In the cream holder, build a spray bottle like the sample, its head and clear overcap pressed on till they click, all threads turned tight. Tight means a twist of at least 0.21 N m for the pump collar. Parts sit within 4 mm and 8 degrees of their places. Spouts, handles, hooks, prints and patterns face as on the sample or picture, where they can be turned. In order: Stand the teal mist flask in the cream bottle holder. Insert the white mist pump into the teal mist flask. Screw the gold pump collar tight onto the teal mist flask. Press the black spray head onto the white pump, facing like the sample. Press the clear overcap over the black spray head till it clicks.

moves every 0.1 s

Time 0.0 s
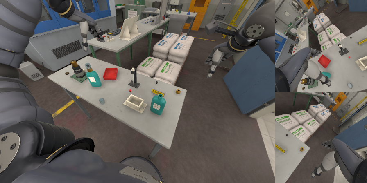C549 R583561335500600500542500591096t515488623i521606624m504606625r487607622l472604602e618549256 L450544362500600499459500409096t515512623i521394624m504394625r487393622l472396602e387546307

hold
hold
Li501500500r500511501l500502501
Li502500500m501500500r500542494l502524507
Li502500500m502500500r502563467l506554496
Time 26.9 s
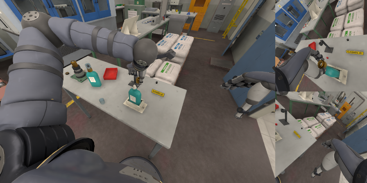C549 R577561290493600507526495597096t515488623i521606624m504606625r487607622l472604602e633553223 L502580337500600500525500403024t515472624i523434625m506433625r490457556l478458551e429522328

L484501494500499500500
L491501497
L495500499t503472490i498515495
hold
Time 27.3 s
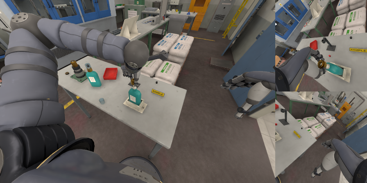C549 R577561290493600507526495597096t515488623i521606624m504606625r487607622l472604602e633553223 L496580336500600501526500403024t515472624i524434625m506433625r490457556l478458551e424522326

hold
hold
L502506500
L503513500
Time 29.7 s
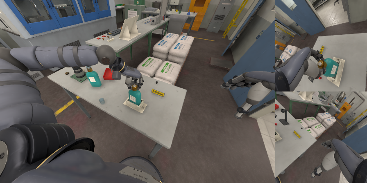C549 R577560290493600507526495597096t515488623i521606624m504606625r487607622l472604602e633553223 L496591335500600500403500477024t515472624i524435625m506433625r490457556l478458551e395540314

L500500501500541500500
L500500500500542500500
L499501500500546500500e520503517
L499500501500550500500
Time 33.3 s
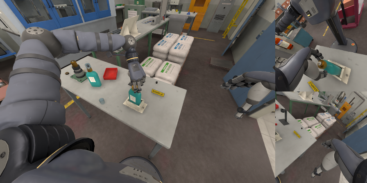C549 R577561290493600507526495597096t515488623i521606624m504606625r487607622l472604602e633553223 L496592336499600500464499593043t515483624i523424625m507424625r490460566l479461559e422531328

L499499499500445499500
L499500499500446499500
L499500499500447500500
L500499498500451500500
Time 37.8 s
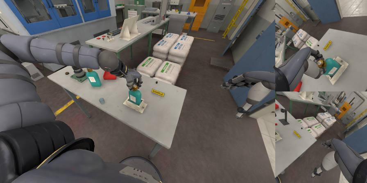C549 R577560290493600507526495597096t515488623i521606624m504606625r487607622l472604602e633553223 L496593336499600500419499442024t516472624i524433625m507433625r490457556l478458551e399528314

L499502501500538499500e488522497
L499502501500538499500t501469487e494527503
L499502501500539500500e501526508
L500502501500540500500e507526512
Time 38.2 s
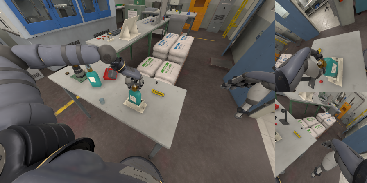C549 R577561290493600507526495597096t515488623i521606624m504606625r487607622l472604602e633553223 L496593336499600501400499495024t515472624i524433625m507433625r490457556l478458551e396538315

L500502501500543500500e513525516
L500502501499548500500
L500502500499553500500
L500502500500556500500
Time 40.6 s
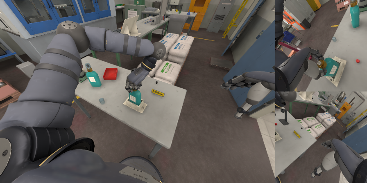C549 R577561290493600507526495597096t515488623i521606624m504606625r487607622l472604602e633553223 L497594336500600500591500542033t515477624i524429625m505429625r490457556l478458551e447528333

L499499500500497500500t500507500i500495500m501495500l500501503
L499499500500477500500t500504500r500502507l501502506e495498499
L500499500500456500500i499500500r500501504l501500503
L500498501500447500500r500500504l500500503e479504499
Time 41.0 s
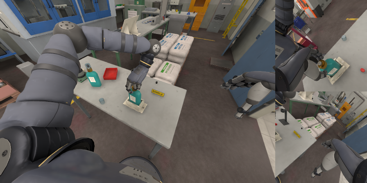C549 R577561290493600507526495597096t515488623i521606624m504606625r487607622l472604602e633553223 L497593336500600500565500576043t515482624i524425625m506424625r490459563l479460556e445528333

L499499501500445499500r500500502l500500502
L498499500500445499500r500500502e465502495
L498499499500445500500r500500502
L499499499500445500500l500500501e454509489
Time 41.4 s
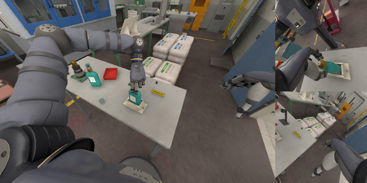C549 R577561290493600507526495597096t515488623i521606624m504606625r487607622l472604602e633553223 L496593336499600500488500599043t515482624i523425625m506424625r490459565l478460558e431530331

L499500500500445499500r500501501
L499500500500445499500e451504480
L499500499500445499500l501501501
L499500498501446500500e458506476
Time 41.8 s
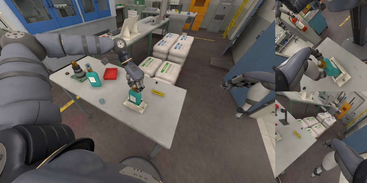C549 R577561290493600507526495597096t515488623i521606624m504606625r487607622l472604602e633553223 L496593336499600500419500558043t515482624i523425625m506424625r490460566l479461560e410532323

L500499498501448500500
L501499499500453499500
L501499499500458499500e481491482
L500500499500461499500
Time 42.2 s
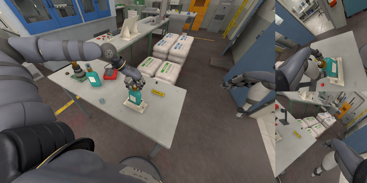C549 R577561290493600507526495597096t515488623i521606624m504606625r487607622l472604602e633553223 L496593336500600500400500494043t515482624i523425625m506424625r490460566l479461560e398532315

L500500499500464499500
L500500499500465500500e499498497
L500500499500465501500e501505503
L500500501500462500500e507509509
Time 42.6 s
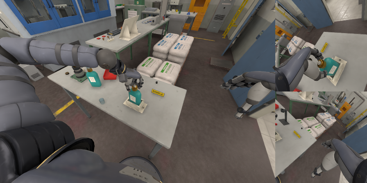C549 R577561290493600507526495597096t515488623i521606624m504606625r487607622l472604602e633553223 L496593336499600500417499445043t515482624i523425625m506424625r490460566l479461560e396530313

L501499501500459499500
L501499501500456499500
L501500500500452500500
L502500500500448500500e552476524
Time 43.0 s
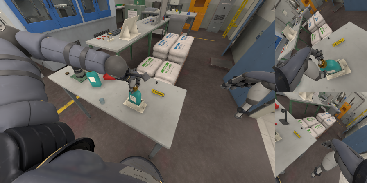C549 R577561290493600507526495597096t515488623i521606624m504606625r487607622l472604602e633553223 L496593336500600500470500405043t515482624i523425625m506424625r490460566l479461560e407527320

L502500500500446500500e560474522
L501500501499445500500
L500501500499444501500e558486514
L500501500499444501500t500495500i500504500m500504500
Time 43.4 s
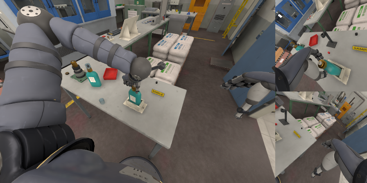C549 R577561290493600507526495597096t515488623i521606624m504606625r487607622l472604602e633553223 L496593336501600500549500413043t515482624i523425625m506425625r490460566l479461560e431519327

L500500500499444501500e547488503
L500501500499449501500t500491500i500508500m500508500e537488499
L501500500500469501500t500496500i500502500m500502500
Lt501482495i499509498m500508497r500499498l500499498
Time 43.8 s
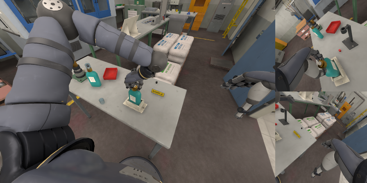C549 R577561290493600507526495596096t515488623i521606624m504606625r487607622l472604602e633553223 L497593336500600500588500453029t515475624i523431625m506431625r490460566l479461560e446516327

L499501500t500502500i500504500m500504500r500499500l500499500
Lt500499500i500501500m500501500
Lt502481495i499509498m499508497r500500499l500500499
Lt504463485i498516495m499515494r500500497l500500497
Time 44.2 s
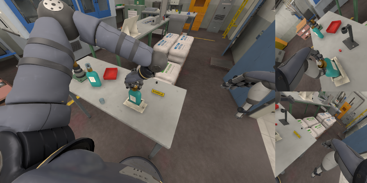C549 R577560290493600507526495597096t515488623i521606624m504606625r487607622l472604602e633553223 L497593336500600500589500454025t515473624i523433625m506433624r490459565l479460559e446516328

L500501500t505458480i498520493m499519492l501500497
L500502500t505461481r500500497l501499498
Lt505460480i497522492m500521491r500500497l501499498
Ll500500498
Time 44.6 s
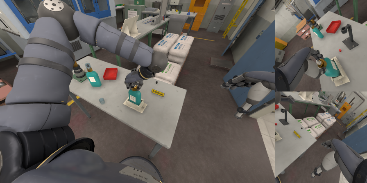C548 R577560290493600507526495597096t515488623i521606624m504606625r487607622l472604602e633553223 L497593336500600500589500454023t516471623i525433625m506433624r490459562l479460556e447516328

L500502500t505461481m499520491r500500497l500500498
Lt504463483i496520493m498519492l500500498
L499502500500504500500t504465485i496519494m498518493r500499497l500499498
L499502500500522499500t504466485m499517493l500499498
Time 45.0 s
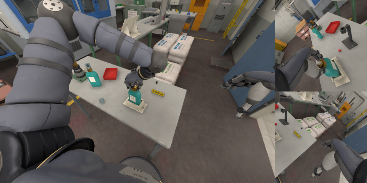C549 R577561290493600507526495597096t515488623i521606624m504606625r487607622l472604602e633553223 L497593336500600501586501449023t515471623i523432625m505433624r490459558l479459553e446516328

L499502500500540499500i498519494r500499498l500499498
L499502499500549500500t504467486e468499495
L499502499500551500500
L499502500500550500500t503467486i497518494m500516494r499499499e454506491
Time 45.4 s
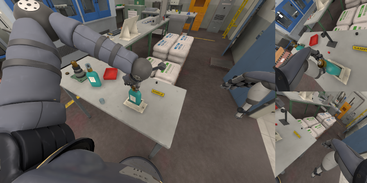C548 R577561290493600507526495597096t515488623i521606624m504606625r487607622l472604602e633553223 L497593336500600500532500405023t516471624i524433625m505433624r490458557l478458551e433516326

L499502500500550500500t503468487
L499502500500551500500r499499499
L499502500500550500500e445523481
L499502500500549500500
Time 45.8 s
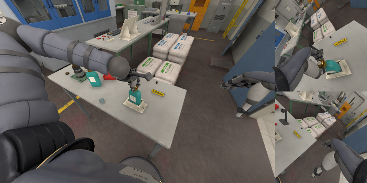C549 R577561290493600507526495597096t515488623i521606624m504606625r487607622l472604602e633553223 L497593336500600500460500408023t516471624i523433625m505433624r489458556l478458551e411523320

L499502499500548500500
L499502500500544500500e469518483
L499502500500540500500
L500502500500538500500
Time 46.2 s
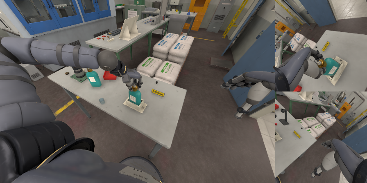C549 R577560290493600507526495597096t515488623i521606624m504606625r487607622l472604602e633553223 L496593336499600500414499450023t516472624i523433625m505433624r489458556l478458551e397530314

L500502501500537499500t502468487m501515494r500499500e492522500
L500502501500537499500e498528506
L499502501500539500500e502530510
L499502501500543500500e511526515
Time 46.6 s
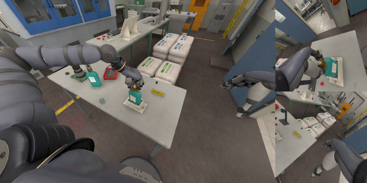C549 R577561290493600507526495597096t515488623i521606624m504606625r487607622l472604602e633553223 L496594336500600501400500504024t515472624i524433625m507433625r490457556l478458551e396540315

L500502500499546500500
L500502500499548500500
L500501500500544500500t502469488i498517495
L500499500500533500500
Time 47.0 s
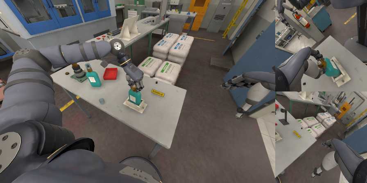C549 R577561290493600507526495597096t515488623i521606624m504606625r487607622l472604602e633553223 L496594336500600501423500563024t515472624i524433625m507433625r490457556l478458551e406545323

L500498500500523500500
L500498499500519501500t501470488i497516495m499514495
L500499499500518501500m499512495e515498508
L500499499500518500500t496471489i498516495m500511496
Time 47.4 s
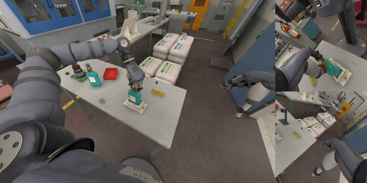C549 R577561290493600507526495597096t515488623i521606624m504606625r487607622l472604602e633553223 L496593336500600500443500582023t521472624i523432625m505435624r490457556l478458551e413545327

L500499500500515500500t494472489m500510496
hold
L499500499500503500500t492471488m501509496
hold
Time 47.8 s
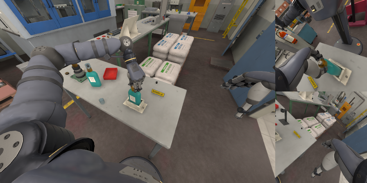C549 R577561290493600507526495597096t515488623i521606624m504606625r487607622l472604602e633553223 L496593336500600500451500587023t522472624i523432625m505436624r490457556l478458551e416545329

Lt491470488i498518494m501510496
Lt495483495i499510497m500506498
Lt499498500i500501500m500501500
L500501499t500501500i500499500m500499500
Lt499502500i500498500m500497500
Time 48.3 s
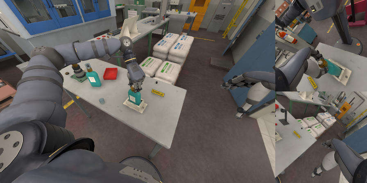C549 R577561290493600507526495597096t515488623i521606624m504606625r487607622l472604602e633553223 L496593336500600500452500587026t523474624i523430626m505436624r490457556l478458551e416545329

Lt498503500i500497500m500496500
Lt497507500i500493500m500492500r500501502l500501501
Lt496509500i500492500m500490501r500502503l500502504
Lt495507500i500496500m501492501r501503504l500501503
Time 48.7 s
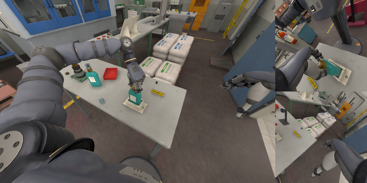C549 R577561290493600507526495597096t515488623i521606624m504606625r487607622l472604602e633553223 L496593336500600500452500588043t519482624i523422626m505426625r490459558l478460553e416545329

Lr500501506l501501505
Lt497501500r500500504
Lr500500502l500500503
Li501500500r500500502l500500502
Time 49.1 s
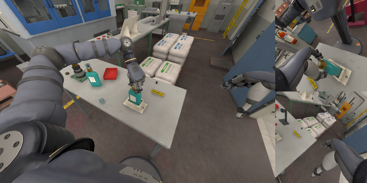C549 R577561290493600507526495597096t515488623i521606624m504606625r487607622l472604602e633553223 L496593336500600500452500588046t516484624i523422626m506423625r490459563l478460558e416545329

Lr500500502
Lr500500502
L500498500t499495500i500506500m500505500r500500502l501501501
L500490500
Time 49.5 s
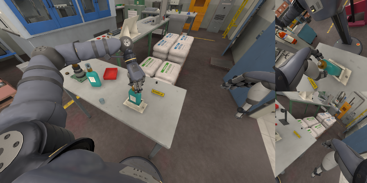C549 R577561290493600507526495597096t515488623i521606624m504606625r487607622l472604602e633553223 L496593336500600500452500588041t515482624i524426626m506426625r490460566l479461559e416545329

L500481500t500495500
L500474500t501495499i500503499m500503499e501488499
L500473500t501484497i499509498m500508498r500500497l500499498e502486499
L500479500t500497500i500503500m500502500r500500499l500499500
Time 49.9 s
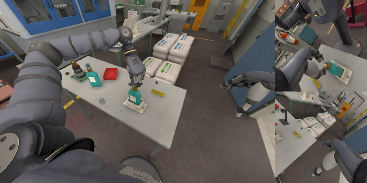C549 R577561290493600507526495597096t515488623i521606624m504606625r487607622l472604602e633553223 L496582336500600501452500588022t516470623i523433624m506433624r490460565l479461559e417541329

L500487500500495500500t499504501i500497501m500498501r500500501
L499493500500477500500l500500501
L499498500500459500500i500497500r500500501
L499500499500451500500e462499477
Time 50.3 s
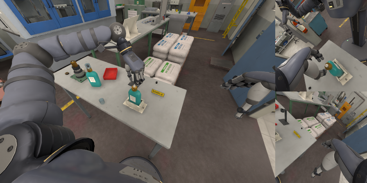C549 R577561290493600507526495597096t515488623i521606624m504606625r487607622l472604602e633553223 L496580336499600501421499561033t514477624i524429625m506429625r490460566l479461559e409540325

L499500499500449499500
L500499499500450499500
L501500499500451499500e479496481
L501500500500453499500
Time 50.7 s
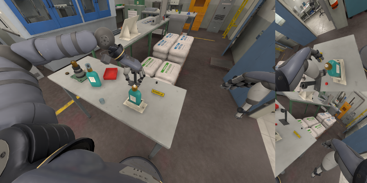C549 R577561290493600507526495597096t515488623i521606624m504606625r487607622l472604602e633553223 L496580336500600501400500491034t514477624i524429625m506429625r490460566l479461559e397539316

R500500500 L500499500499455499500
L500499500499456500500e501489498
L500500500500456500500
L504499504500462499500
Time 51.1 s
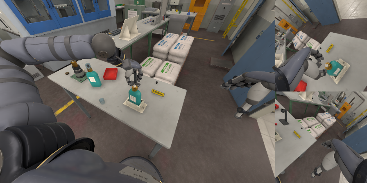C549 R577561290493600507526495597096t515488623i521606624m504606625r487607622l472604602e633553223 L496580336500600500425500433034t514477624i524429625m506429625r490460566l479461559e396535314

L510498511500476499500
L517498520500485500500e525485515
L525498531500486500500e535483519
L531497538500484500500e543483521
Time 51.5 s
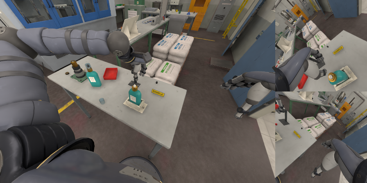C549 R577561290493600507526495597096t515488623i521606624m504606625r487607622l472604602e633553223 L505579347500600500445500416034t514478624i524429625m506429625r490460566l479461559e408529321

L534497541500483500500e548486521
L535500541500482500500e550489519
L533504541500481500500
L531510539501480500500
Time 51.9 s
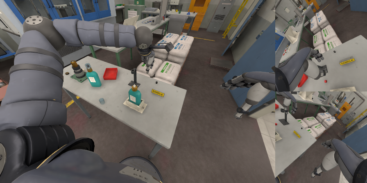C549 R577561290493600507526495597096t515488623i521606624m504606625r487607622l472604602e633553223 L520580364500600500470500405034t514478624i524429625m506429625r490460566l479461559e429524329

L529517536501480500500
L527524532500481500500e549507509
L524530529500481500500
L521536527501480500500
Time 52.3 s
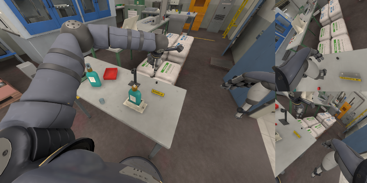C549 R577561290493600507526495596096t515488623i521606624m504606625r487607622l472604602e633553223 L531590378500600500499500400034t514478624i524429625m506429625r490460566l479461559e450528332

L519544524501480500500
L516548521500481499500
L514550518500482499500
L512547516500483500500e540532495
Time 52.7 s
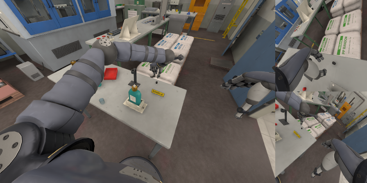C549 R577561290493600507526495597096t515488623i521606624m504606625r487607622l472604602e633553223 L538611386500600499527499404034t514478624i524429625m506429625r490460566l479461559e469541333

L511541513501486500500e538530493
L509531510501489500500e531526492
L506522507500492500500
L503514505500495500500
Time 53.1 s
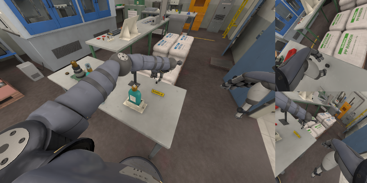C549 R577561290493600507526495597096t515488623i521606624m504606625r487607622l472604602e633553223 L542623390500600500541500409034t514478624i524429625m506429625r490460566l479461559e483552330

L501508502500497500500
L500504501
hold
L500500500
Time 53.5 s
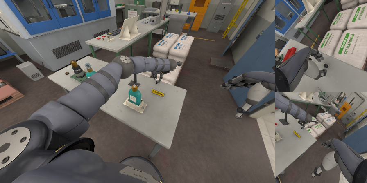C549 R577561290493600507526495597096t515488623i521606624m504606625r487607622l472604602e633553223 L542624391500600500543500410034t514478624i524429625m506429625r490460566l479461559e485555329

hold
hold
L500500500500516500500
L500500500500532500500
L498499500500538499500e460489514
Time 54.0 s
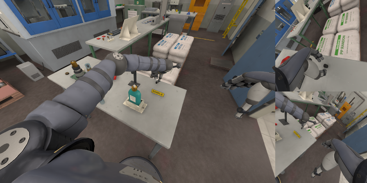C549 R577561290493600507526495597096t515488623i521606624m504606625r487607622l472604602e633553223 L542625391499600500514500401034t514478624i524429625m506429625r490460566l479461559e478553332

Re500504502 L499499500500539499500
L500499500500539500500
L501501500501536500500e472501505
L500507500500523499500
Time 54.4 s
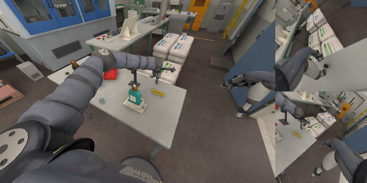C549 R577560290493600507526495596096t515488623i521606624m504606625r487607622l472604602e633553224 L542624391499600501461500408034t514478624i524429625m506429625r490460566l479461559e464550335

L500515499t501496500i500504500m500504500
L500516499i500501500m500502500
L500513499t501489498i500504499m500505498r500500498l500500498
L500507500t500498500i500501500m500502500r500500499l500501500
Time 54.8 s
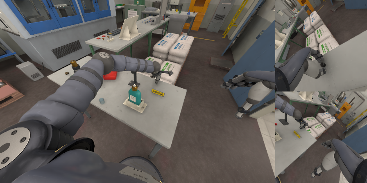C549 R577560290493600507526495597096t515488623i521606624m504606625r487607622l472604602e633553224 L542630391500600500458500409023t515470623i524432625m506433624r490460565l478461559e463554335

Lt500492498i499505499m500505499r500500498l500500499
Lt500501500i500499500m500500501r500500501l500500501
Lt500500501i500502501m500502501
Lt500501502i501502501m500503501
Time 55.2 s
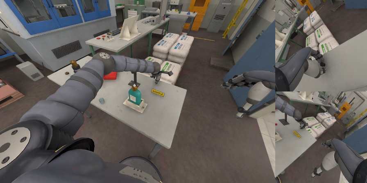C549 R577560290493600507526495597096t515488623i521606624m504606625r487607622l472604602e633553224 L542631391500600500459500409020t515470624i523434625m506435625r490460566l478461559e463555335

Lt500499501i500504500m500505500
Lt500496500i500506500m500506500
Lt500495500i500505500m500505500
Lt500495500i500505500m500504500
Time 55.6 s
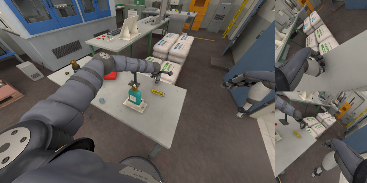C549 R577560290493600507526495597096t515488623i521606624m504606625r487607622l472604602e633553224 L542631391500600500459500409012t515467625i524439626m506441626r490460566l478461559e463555335

Lt500499499i500501499m500501499
Lt500492497i499503498m500505497r500500499l501500499
Lt501484494i499507498m500508496r500500497l501500497
Lt502480492i498509497m499510495
